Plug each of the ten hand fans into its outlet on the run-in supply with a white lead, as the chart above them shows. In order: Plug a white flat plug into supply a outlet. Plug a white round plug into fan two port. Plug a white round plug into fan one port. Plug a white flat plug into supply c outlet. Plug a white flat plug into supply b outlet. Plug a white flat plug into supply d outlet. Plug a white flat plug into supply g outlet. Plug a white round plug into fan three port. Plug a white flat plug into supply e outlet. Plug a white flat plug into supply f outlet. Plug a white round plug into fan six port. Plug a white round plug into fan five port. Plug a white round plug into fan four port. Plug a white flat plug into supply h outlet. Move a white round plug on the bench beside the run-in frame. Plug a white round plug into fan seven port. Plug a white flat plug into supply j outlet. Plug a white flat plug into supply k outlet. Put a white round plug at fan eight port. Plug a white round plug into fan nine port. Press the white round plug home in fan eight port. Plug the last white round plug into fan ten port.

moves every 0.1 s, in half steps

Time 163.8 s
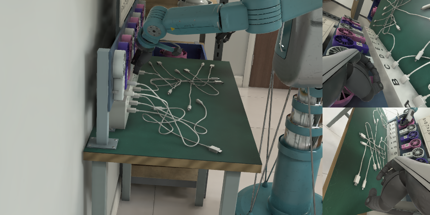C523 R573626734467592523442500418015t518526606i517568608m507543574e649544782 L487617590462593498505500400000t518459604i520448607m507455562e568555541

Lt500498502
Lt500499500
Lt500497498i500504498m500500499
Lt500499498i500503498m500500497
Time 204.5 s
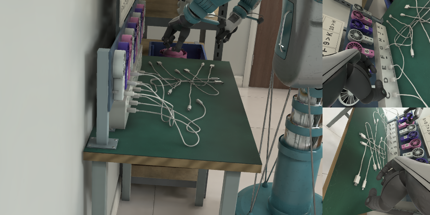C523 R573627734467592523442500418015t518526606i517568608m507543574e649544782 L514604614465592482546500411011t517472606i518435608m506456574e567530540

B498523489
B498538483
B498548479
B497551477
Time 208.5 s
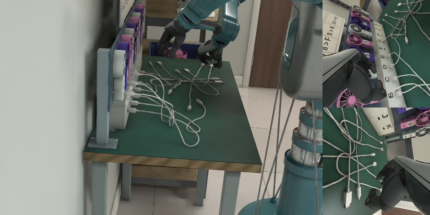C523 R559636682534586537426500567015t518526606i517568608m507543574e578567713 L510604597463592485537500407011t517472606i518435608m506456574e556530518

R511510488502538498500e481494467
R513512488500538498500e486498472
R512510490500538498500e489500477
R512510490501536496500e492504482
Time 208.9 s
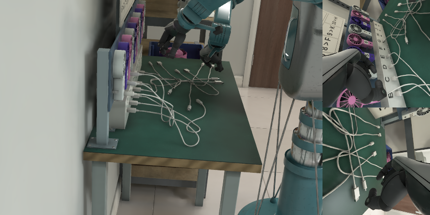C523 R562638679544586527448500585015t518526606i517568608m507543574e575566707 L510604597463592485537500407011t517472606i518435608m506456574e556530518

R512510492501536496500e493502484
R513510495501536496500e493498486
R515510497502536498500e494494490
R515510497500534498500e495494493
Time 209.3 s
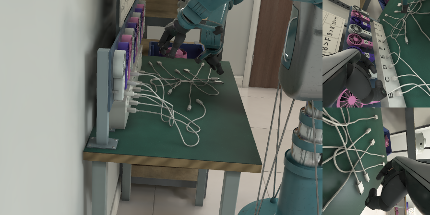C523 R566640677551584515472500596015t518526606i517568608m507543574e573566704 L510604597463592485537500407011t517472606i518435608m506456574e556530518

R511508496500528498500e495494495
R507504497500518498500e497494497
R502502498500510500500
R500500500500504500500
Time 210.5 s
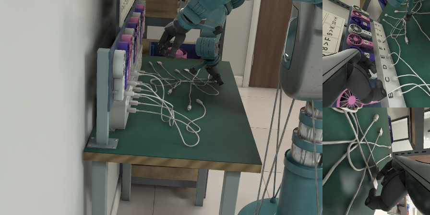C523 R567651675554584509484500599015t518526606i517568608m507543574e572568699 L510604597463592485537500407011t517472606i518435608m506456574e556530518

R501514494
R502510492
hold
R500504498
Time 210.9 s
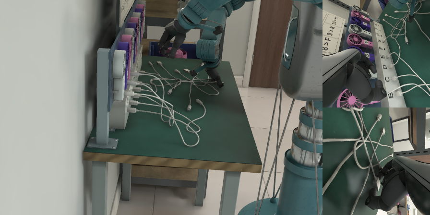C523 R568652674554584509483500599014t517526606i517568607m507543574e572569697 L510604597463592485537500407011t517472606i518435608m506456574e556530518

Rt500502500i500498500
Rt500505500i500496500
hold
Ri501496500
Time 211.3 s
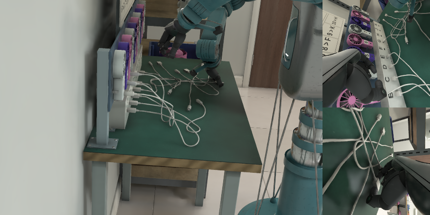C523 R567652674554584509483500599009t517530606i517566607m507543574e572569697 L510604597463592485537500407011t517472606i518435608m506456574e556530518

Ri501496501
hold
Rt500501500i500496501
Rt500502500i500495500
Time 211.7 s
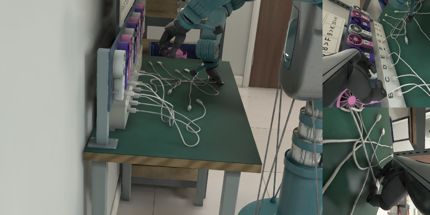C523 R567652675554584509484500599006t517532606i518563607m507543574e572569697 L510604597463592485537500407011t517472606i518435608m506456574e556530518

Rt500503500
Rt501501500i500500501
Rt501506497i501493497m500500499
Rt502514492i503485492m500500497
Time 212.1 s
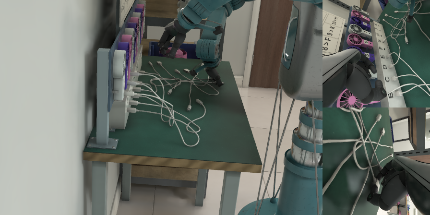C523 R567652674554584509484500599004t517534606i518562607m507543574e572569697 L510604597463592485537500407011t517472606i518435608m506456574e556530518

R502502498t503520488i505479487
R502492498m500500497
R500480498t503521487m500500497
R498470500500496500500t502520488i504481488m500500497
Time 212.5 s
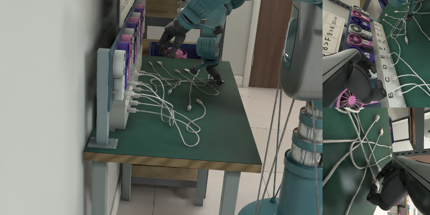C523 R567649674554584509483501599004t519534606i518561608m507543570e572568698 L510604597463592485537500407011t517472606i518435608m506456574e556530518

R497466503500488500500t501516491i503484491m500500497
R494472507500478502500t500512493i502488493m500500497
R492480510500468502500t500509495i501490495m500500497
R489482512500462502500m500500497
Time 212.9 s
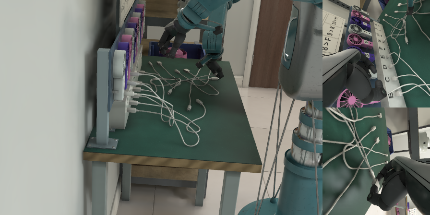C523 R566644676550585518465500594004t518533606i518561608m507543566e571564700 L510604597463592485537500407011t517472606i518435608m506456574e556530518

R489484512500462502500m500500497e493470505
R489484512500462502500
R489482512500460502500m500501498
R488484510500460502500t501511494i502489494
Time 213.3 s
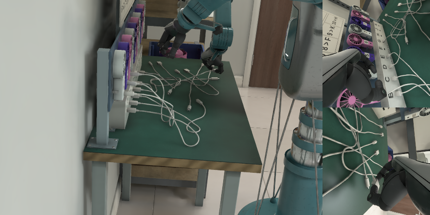C523 R563640679541585531439500580004t518533606i519561608m507544563e570558702 L510604597463592485537500407011t517472606i518435608m506456574e556530518

R486486507500462502500t501513493i502487493m500502499
R485488503498462502500t501515491i502485491m500501500
R482490498498462502500t501511494i501488494m500501499
R478492497498462502500t501509495i500490495e496474499
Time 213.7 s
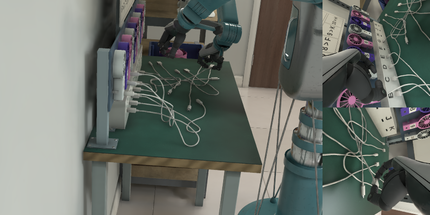C523 R560638680532586540422500562004t518534606i521561608m507545563e570553704 L510604597463592485537500407011t517472606i518435608m506456574e556530518

R479492495498462502500e496472499
R479490495498462502500
R478490497498464502500m500500501
R480492498498462502500
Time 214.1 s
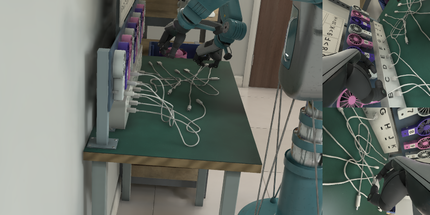C523 R554636679517587546406500535005t517533606i518561608m507546562e569547704 L510604597463592485537500407011t517472606i518435608m506456574e556530518

R480492498498462502500e512494529
R480492498498462500500e518504541
R478494497498462500500e520506541
R475496494498462502500t501511495i502489494e522508542
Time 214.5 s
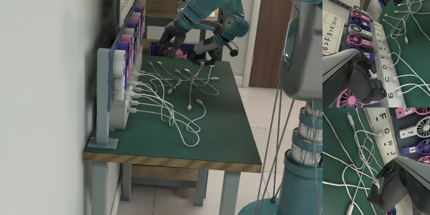C523 R549634679504588548400500507005t517533606i518561608m507546563e572547711 L510604597463592485537500407011t517472606i518435608m506456574e556530518

R473496492498462502500t502513493i503487492e525514542
R474498490498462500500t501511495i502489494e526518539
R470500487498462500500t502513493i502487492e526516539
R470500489500462500500t502515492i501485491e525516534
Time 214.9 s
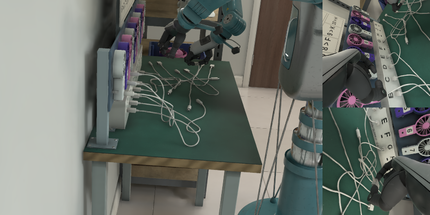C523 R542634676491588546402501479005t517533606i519561608m507546563e578550720 L510604597463592485537500407011t517472606i518435608m506456574e556530518

R470500489500462500500t502513493i501487492e524512530
R470500489500462502500t502516492i502485491e514490519
R470500489500462502500t501512494i502489494m500500499e504474509
R470500489498462500500t501510495i502491495e503476507
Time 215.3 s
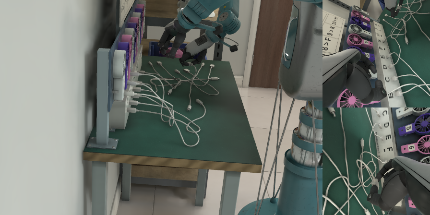C523 R535634674477588542412500452005t518533606i519561608m507546562e580549723 L510604597463592485537500407011t517472606i518435608m506456574e556530518

R472500490498462500500t501511495i501489494e504480509
R470500487500462500500t501510495i502491495
R469500485500462500500t501512494i502488493m500500501
R466500478500462502500t502515492i503486492
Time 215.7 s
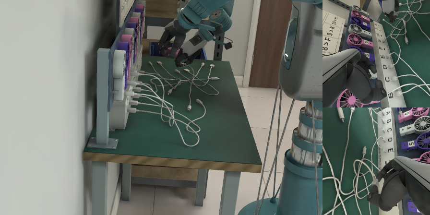C523 R528634670467588534429500430005t518533606i518561608m507546562e581545724 L510604597463592485537500407011t517472606i518435608m506456574e556530518

R467502474502462502500t502517491i503484491
R466504470502462502500t502519489i503483489
R464502470502462502500t503520488i502481487
R464502468502460502500t503521487i502480486
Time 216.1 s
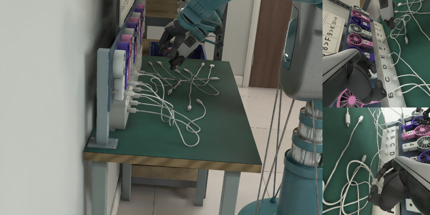C523 R520634663457587524452501412005t517533606i519561608m507546563e578544721 L510604597463592485537500407011t517472606i518435608m506456574e556530518

R462504469501460504500
R460506469499462504500
R456510468499464504500
R441520462501464504500
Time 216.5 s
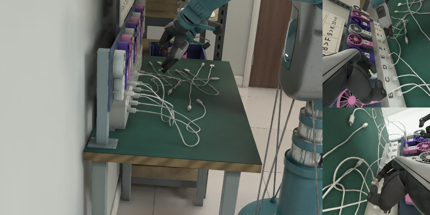C523 R511636656449585511478500402005t518533607i518561608m507546563e574545715 L510604597463592485537500407011t517472606i518435608m506456574e556530518

R427530457501466504500
R428528464501472504500
R440520475499482504500
R457510489500492502500
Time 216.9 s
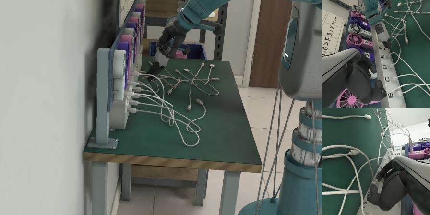C523 R497641649446584502496500400005t519533607i518561608m507546563e569554701 L510604597463592485537500407011t517472606i518435608m506456574e556530518

R472504498500498502500
R485500503t501520487i504481487
Rt501516490i503485490m500500499
Rt500512493i502488493m500500498
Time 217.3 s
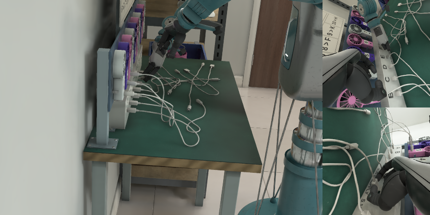C523 R494642649445584502496500400005t518533606i521561608m507546562e569556698 L510604597463592485537500407011t517472606i518435608m506456574e556530518

R500500500t500509495i500490494
Rm499500500
Rm500500501
hold
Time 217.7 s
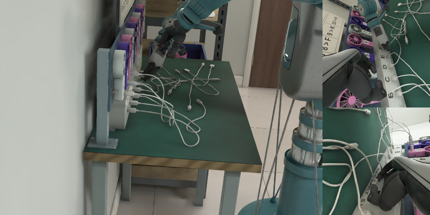C523 R494642649445584502496500400005t518533606i518561608m506546562e569556698 L510604597463592485537500407011t517472606i518435608m506456574e556530518

hold
hold
hold
hold
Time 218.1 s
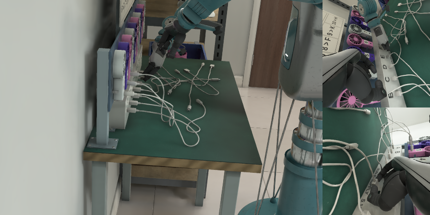C523 R494642649445584502496500400005t518533606i518561608m507546562e569556698 L510604597463592485537500407011t517472606i518435608m506456574e556530518

hold
hold
hold
hold
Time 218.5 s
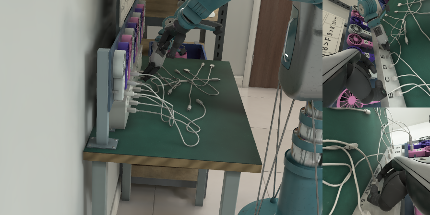C523 R494642649445584502496500400005t518533606i518561608m507546562e569556698 L510604597463592485537500407011t517472606i518435608m506456574e556530518

hold
hold
hold
hold
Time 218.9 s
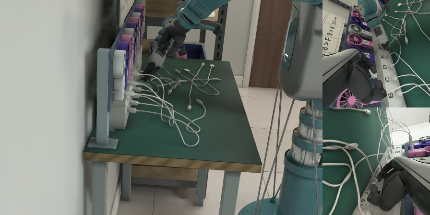C523 R494642649445584502496500400005t518533606i518561608m507546562e569556698 L510604597463592485537500407011t517472606i518435608m506456574e556530518

hold
hold
R498500500
R496500501501494506500
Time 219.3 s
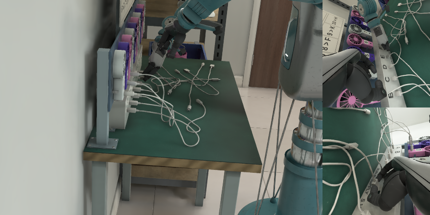C523 R494641649445583502497500400005t518533606i518561608m507546562e569556698 L510604597463592485537500407011t517472606i518435608m506456574e556530518

R494502501499492512500
R493502503500494510500
R494500501
hold
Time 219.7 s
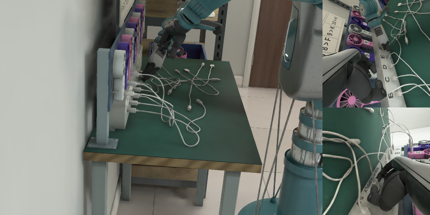C523 R492642649440580500500500400005t518533606i518561608m507546562e570559699 L510604597463592485537500407011t517472606i518435608m506456574e556530518

R496500499
R494500499
R494500499
R494498501
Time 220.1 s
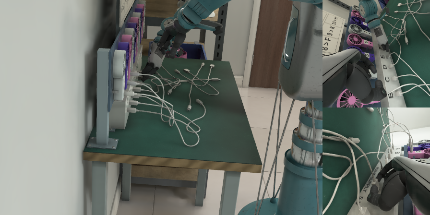C523 R492642649440580499501500400005t518533606i518560608m507546562e569560698 L510604597463592485537500407011t517472606i518435608m506456574e556530518

R489498504t501512494i503488493
R487498503t501514493i503486492
R485500503t501517491i503484490
R483500502t501519490i502483489
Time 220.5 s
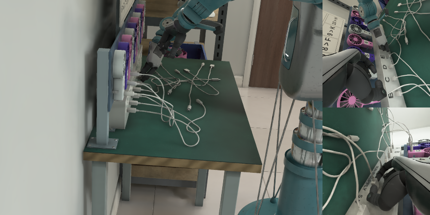C523 R490642649440580499501500400005t519533606i520560607m507546562e569560697 L510604597463592485537500407011t517472606i518435608m506456574e556530518

R481498504t501521488i502481487
R479498504i502480487
R477498503t501522487
hold
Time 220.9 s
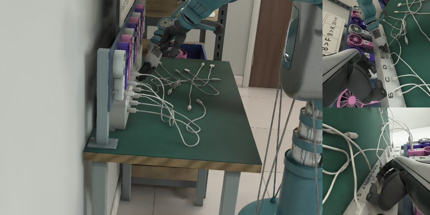C523 R489642649441581499501500400005t520533606i519560607m507546562e569561695 L510604597463592485537500407011t517472606i518435608m506456574e556530518

hold
hold
Rt500512494i501489494
R489500504t499500500i500499500
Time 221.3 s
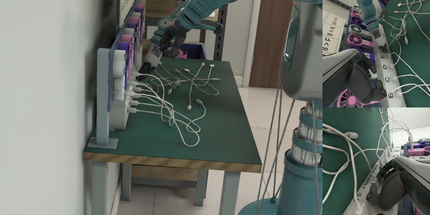C523 R489642649441580499501500400005t520533606i518560607m507546562e569562695 L510604597463592485537500407011t517472606i518435608m506456574e556530518

R493498503t500499500i500501500
R500496500t499498500i500502500 L498502502
R508492500t499497500i500502500 L502508511500494500500
R516486500t499497500i500503500 L505518524500486502500
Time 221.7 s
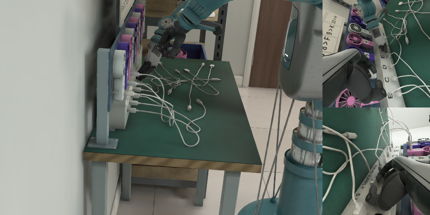C523 R489640649440580500500500400009t520530606i519562607m507546562e569560696 L510605598464592484540500408011t517472606i518435608m506456574e555531519

R529480500t499494500i500505500m500499504 L507532543497476503500
R540478505500504500500t498496500i499505500m500499506 L508542559497468503500
R549482521498512498500 L509544570499466504500
R551486540498522498500m500500506 L511544570499464504500e465544605
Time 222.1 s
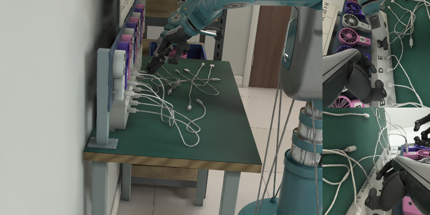C523 R497637651440580502496500400015t518526606i518567607m507545567e571553706 L512613609466591476557499418011t517472606i518435608m506456574e547539533

R550492554498530498500m500500505 L511544570497464503500e472540610
R548494562501534496500m500499505 L511544570497464503500e481544613
R545496565501536496500 L511546570497464503500e494548613
R545496565499538496500m500499502 L510546568497464503500e504550611
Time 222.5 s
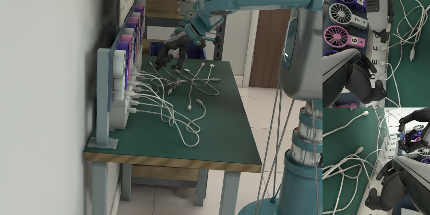C523 R508635666445582518469500405015t517526606i518568607m507544573e577548719 L514623625473590464579499439011t517472606i518435608m506456574e543549557

R547498566499536496500e533488546 L510548566497464503500e515552610
R545496565499536496500 L511552564497464503500e525554608
R543494565498538498500e543502548 L509558559497464503500e537562600
R547496566498538498500e554520553 L509560551497466503500e548574588
